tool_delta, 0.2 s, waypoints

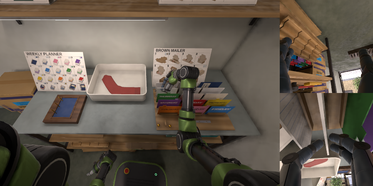R 164 611 508, -41 91 0, 0 0 -100, 11, tips 0 -15 145, 12 14 146, -12 14 146. L -351 1062 88, -48 87 14, -52 -16 -84, 126, tips 0 75 145, 12 -74 147, -12 -74 147. Base. Head 6 53. Camera 1522, 0 80 61, 100 0 0

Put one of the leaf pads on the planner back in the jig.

R502500505500500500493t500503500i500496500m500496500 L500500500 B500500500 E500500
